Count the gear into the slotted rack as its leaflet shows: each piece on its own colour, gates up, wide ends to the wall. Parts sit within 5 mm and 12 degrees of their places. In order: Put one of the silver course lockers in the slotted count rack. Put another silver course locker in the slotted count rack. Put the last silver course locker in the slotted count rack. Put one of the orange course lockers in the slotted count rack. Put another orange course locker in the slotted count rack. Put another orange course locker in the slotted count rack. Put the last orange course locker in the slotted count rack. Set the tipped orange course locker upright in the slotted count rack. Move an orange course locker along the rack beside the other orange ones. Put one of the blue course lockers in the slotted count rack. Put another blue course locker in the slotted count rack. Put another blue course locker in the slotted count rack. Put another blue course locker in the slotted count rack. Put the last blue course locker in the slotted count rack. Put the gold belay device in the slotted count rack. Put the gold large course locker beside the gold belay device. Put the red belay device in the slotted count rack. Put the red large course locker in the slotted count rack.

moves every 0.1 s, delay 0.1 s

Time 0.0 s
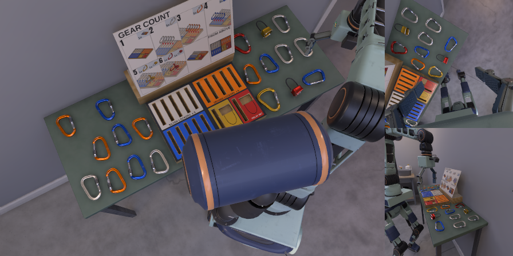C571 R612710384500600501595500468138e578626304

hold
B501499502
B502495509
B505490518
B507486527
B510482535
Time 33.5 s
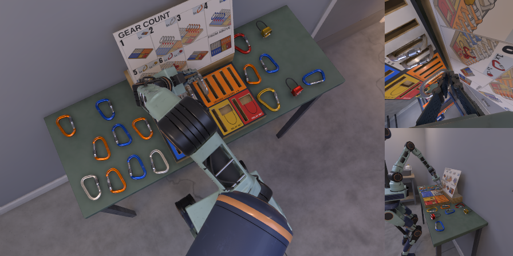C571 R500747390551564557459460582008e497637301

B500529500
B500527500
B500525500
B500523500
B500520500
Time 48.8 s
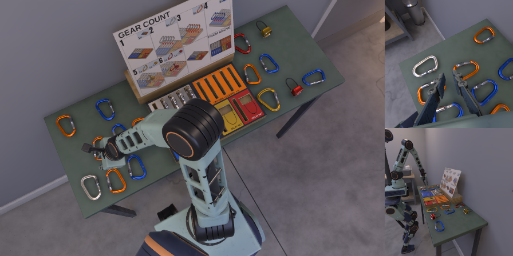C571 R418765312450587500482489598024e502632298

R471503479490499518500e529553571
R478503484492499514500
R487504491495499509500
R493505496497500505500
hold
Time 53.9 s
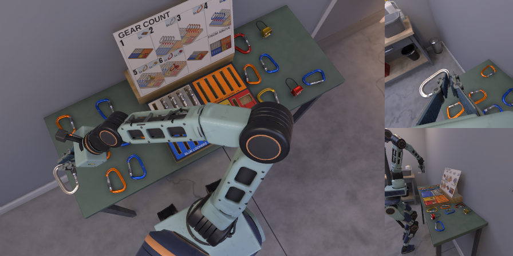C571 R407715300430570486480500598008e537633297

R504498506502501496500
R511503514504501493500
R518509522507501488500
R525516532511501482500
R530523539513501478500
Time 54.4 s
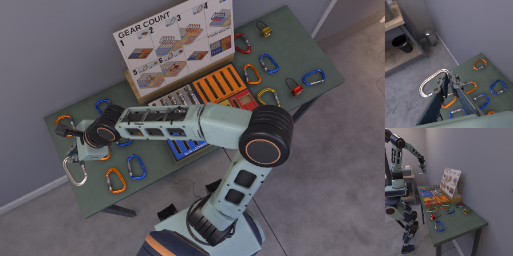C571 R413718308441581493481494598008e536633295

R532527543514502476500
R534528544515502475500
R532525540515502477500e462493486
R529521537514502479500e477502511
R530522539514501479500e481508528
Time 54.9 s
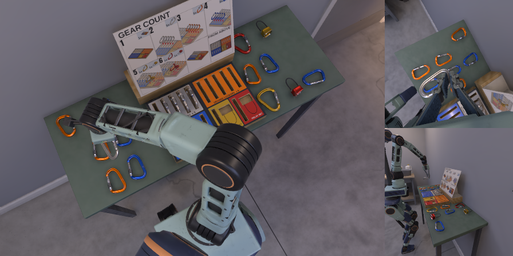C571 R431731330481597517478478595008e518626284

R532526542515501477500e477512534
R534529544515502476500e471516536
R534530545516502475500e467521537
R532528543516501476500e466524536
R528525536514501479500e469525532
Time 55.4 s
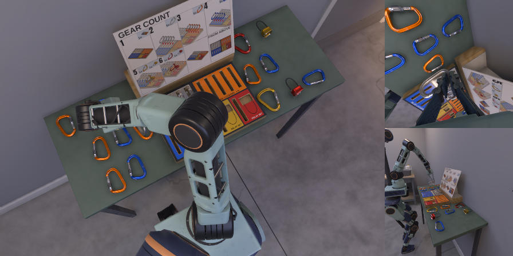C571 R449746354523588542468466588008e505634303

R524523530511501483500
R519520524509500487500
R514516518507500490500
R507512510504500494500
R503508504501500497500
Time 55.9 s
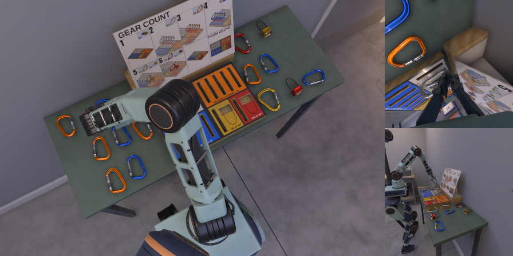C571 R460756368545570555460460583008e491646316

R501504501500500499500
hold
hold
R501504499
R501509499
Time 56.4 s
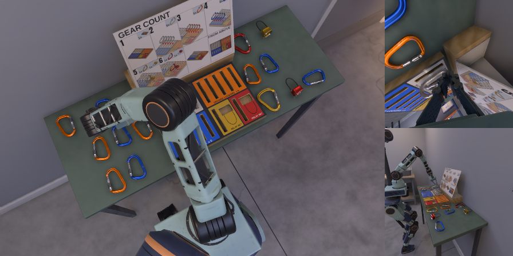C571 R460758369546569556459461582008e489648318

R501511499
R501512499500501500500
R500512499
R500511500
R500509500
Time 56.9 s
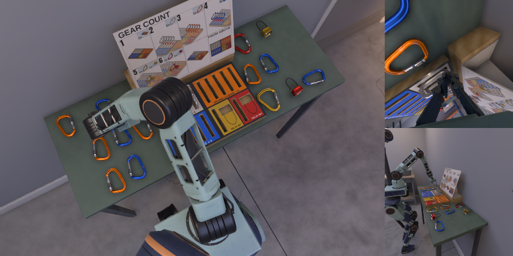C571 R460764368546569556460461583008e487651320

R500507500
R500504500
hold
hold
R500500500500500500511
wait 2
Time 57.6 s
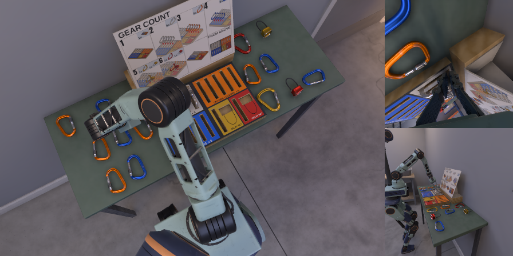C571 R460767368546569556460460583008e486653322

hold
hold
hold
R499499499
R496496497
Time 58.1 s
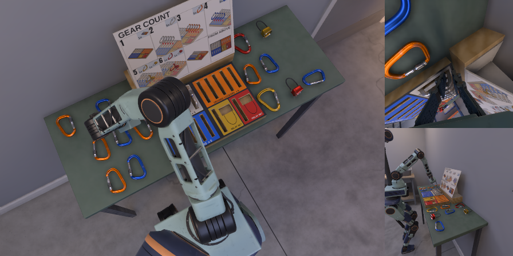C571 R460767368546569556460461583019e486653322

R491491495500500500505
R488487492e499496496
R490484489
R502481485502502501500
R515480483504506502500
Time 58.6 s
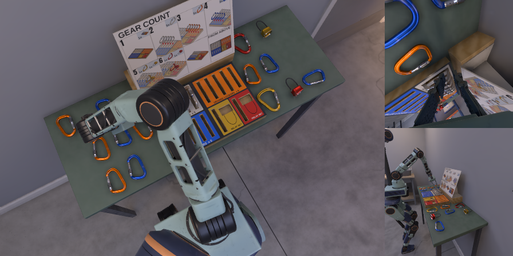C571 R456760364546569556460460583024e485651319

R530481489508514505500
R541484498512523509500
R548488505515530512500e518488492
R551491510518534513500e518492496
R551494515519535513500e517494498
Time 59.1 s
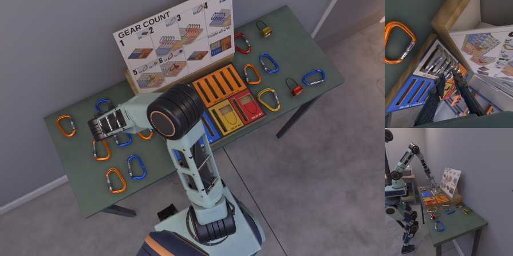C571 R476752361556566550500439579024e493641311

R549496517519534513500e516496500
R547497518518534513500e517497501
R547498518518534513500e518498502
R547499520519534513500
R547499521519534514500
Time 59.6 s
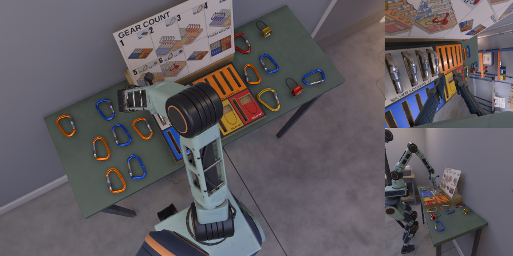C571 R503750371567567533558426534024e503639311

R546500521519534514500
R545501520519533513500
R545502521519533513500
R545503522519533513500e523503506
R546504522519534514500e525505507
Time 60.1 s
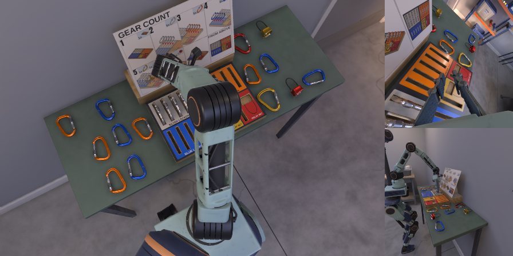C571 R528750383564576515574444463024e512640313

R545506521519533514500e524506506
R544509521519532513500e523507507
R544512521519532512500e523509508
R540516519517529512500
R533519516514525510500
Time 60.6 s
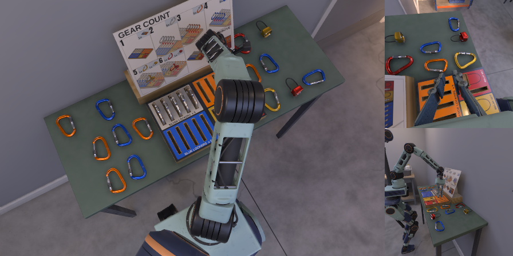C571 R553755394550587507542483411024e526644318

R523522511510517507500
R514525507507510504500
R507520503504505502500
R501513501
hold
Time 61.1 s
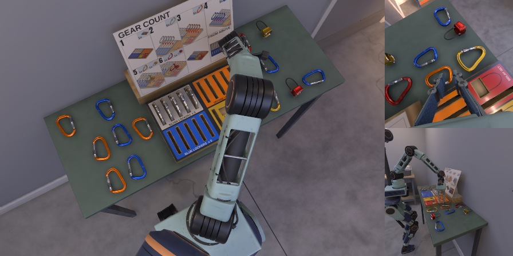C571 R563767399542590508519500402024e533650323

hold
R500500500
hold
R500501500
R501504500
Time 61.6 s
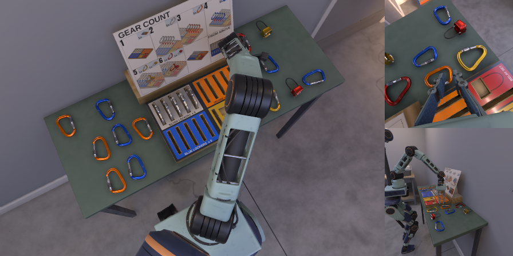C571 R562768399543590508520500402024e532651324

R503510500
R504515500
R503517500
R501514500500500499500e502507505
R501509500
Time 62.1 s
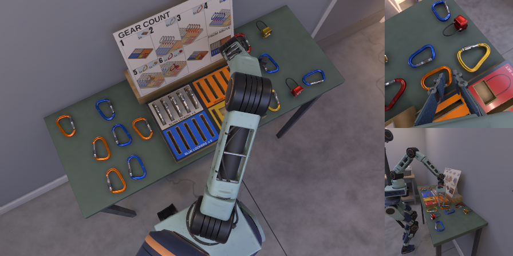C571 R564774399543590508520500402024e533654326

R501504499
R500501500
hold
R499501500500500500476
hold
hold
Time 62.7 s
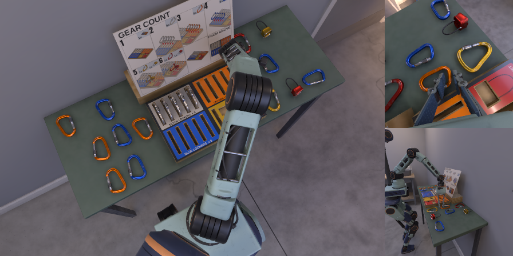C571 R564776399543590508520500402023e533655327

R501500500
hold
hold
hold
hold
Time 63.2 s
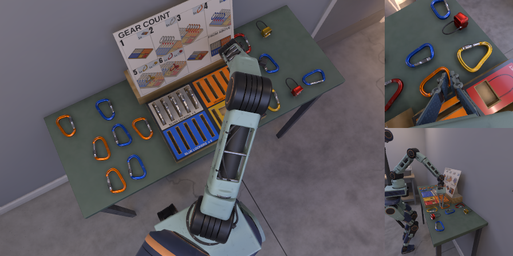C571 R564776399543590508520499402008e533655327

R500494500
R500486500500499500500
R499473500499498500500
R498463501496496498500
R495455502490488494500
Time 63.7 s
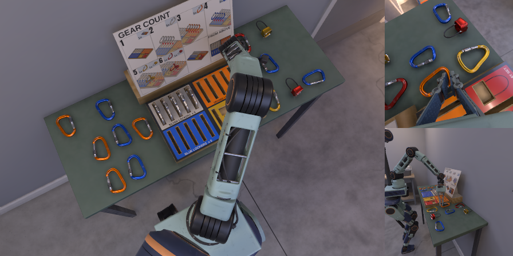C571 R564770399543590509521499402008e533652324

R492454503484481490500
R489463504480476487500e488500503
R489473504478473486500
R489482504476472485500
R488487505476472485500
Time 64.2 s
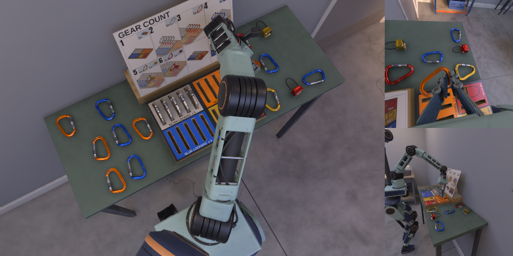C571 R559749400557582501552465422008e528649323

R488491505477471485500
R489493505477471486500
R488496504477472486500e488505506
R487498505476472486500
R487499505477471486500
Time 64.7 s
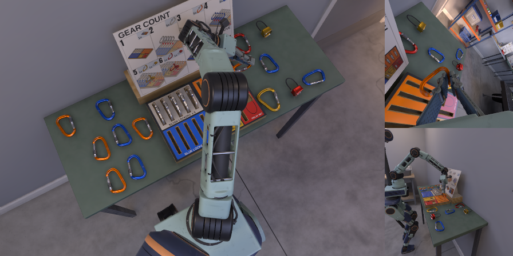C571 R553743403577564505564425481008e519652327

R487499504477471486500
R488500504477471486500
R487501505477472486500
R487503505477472486500e496497497
R487504505477472486500
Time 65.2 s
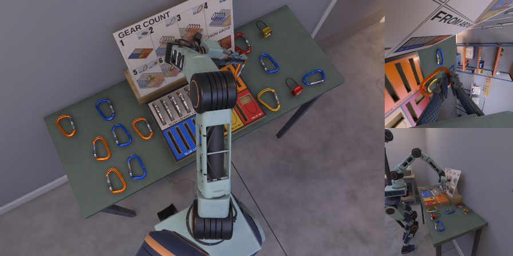C571 R546743405584548525534418546008e513652327

R488506505476471486500
R486509504476471487500
R486514504477473487500
R488518504480475488500
R491522503485481491500
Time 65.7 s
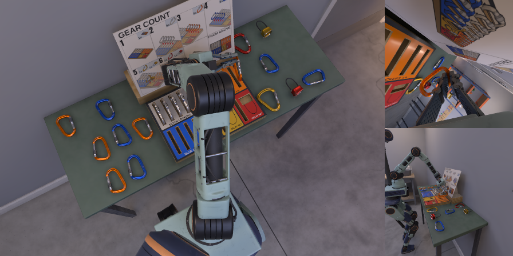C571 R539748408576543548479445581008e511650325

R495523501490488495500e503508508
R498519500495494497500
R500512500
R499505500
hold
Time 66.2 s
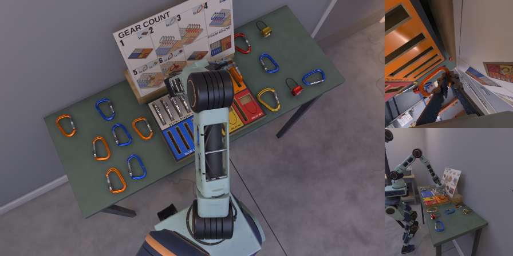C571 R536758409570544556457463582008e511653328

hold
R500504500499502500500
R500508501499503500500
R500511501499502500500
R500511500
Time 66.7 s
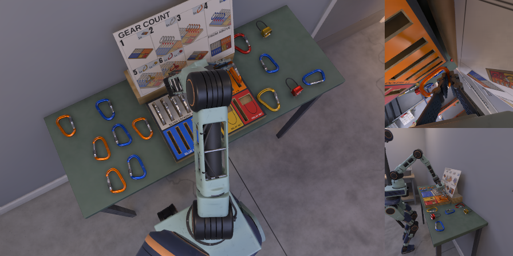C571 R536760409571545554459463584008e511655330

R500511500
R500511500
R500510500
R499508500
hold
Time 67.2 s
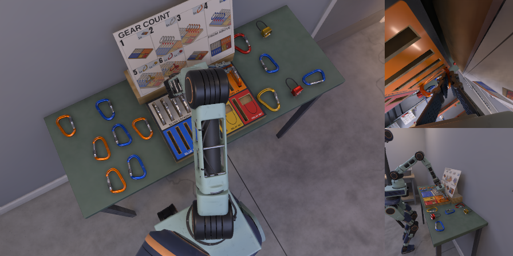C571 R536766409571545554460464584008e510660333

hold
hold
R499500500500501500511
hold
R500500500500500500500
hold
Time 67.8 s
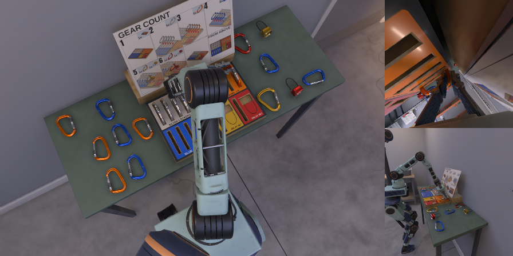C571 R536767409571545553460463584018e509660334

R498499498
R492497496
R487494493500500500505
R484490491
R485484491
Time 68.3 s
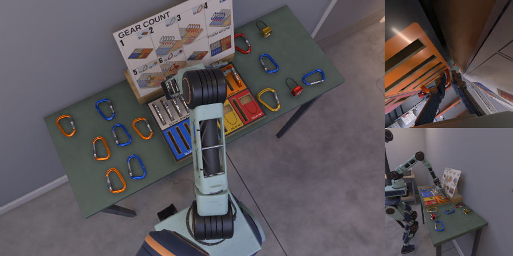C571 R533766408571545554460463584020e508659333

R489478492499500502500e503482485
R487475490496499506500e510474477
R478477484492499512500e511468470
R464481478489499518500e513466464
R453487472485498523500e515469463
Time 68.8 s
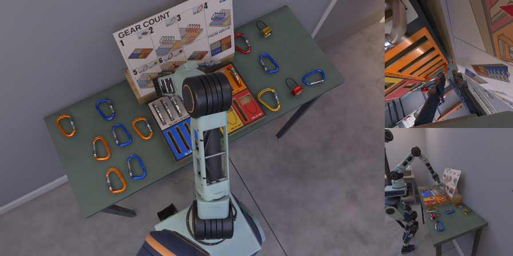C571 R524755401566555552462465586024e510647322

R448492469483497526500e517475466
R444495469483497528500e519482473
R443498469483498529500e521490482
R442500469483498529500e524496491
R442501469483497529500
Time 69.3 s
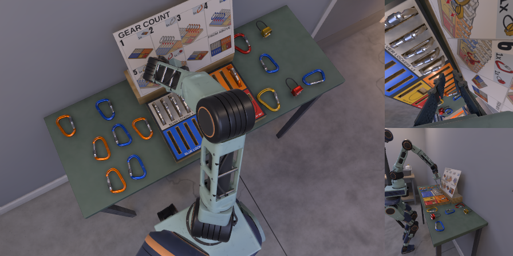C571 R495750385527591532472475593024e519635306

R442503469482496529500
R444506469482497529500
R446510470483497528500
R451514473485497526500
R459519477487498522500
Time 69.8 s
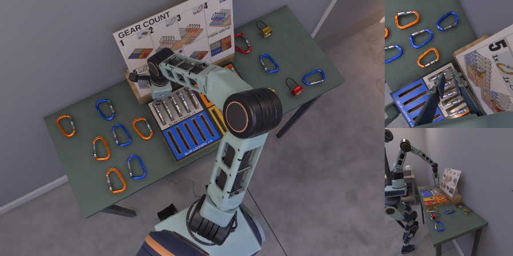C571 R464753368476597503475491597024e533641311

R469524483490499516500
R480527489494499510500
R490524494497499506500
R497516497
R500509499
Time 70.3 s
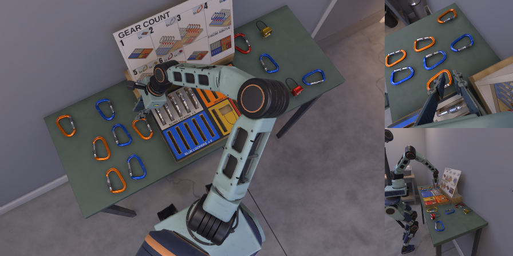C571 R450765360453587488474499596024e542656325

hold
hold
hold
R500506501
R500512501499501500500
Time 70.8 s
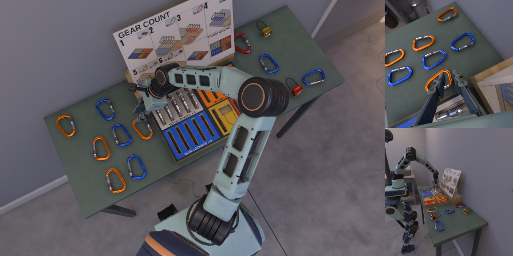C571 R450768360452587488474499596024e543658326

R500516500
R500517500
R500515500
R501510500500500500500
hold
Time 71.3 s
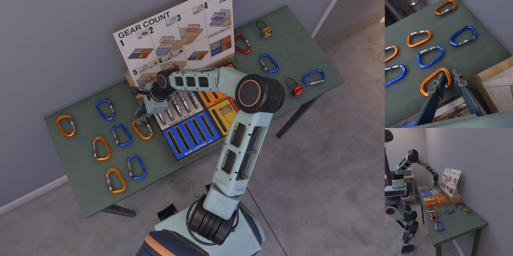C571 R450776360452587487474500597024e542662330

R500501500
R500501500500500500476
hold
hold
R500500500
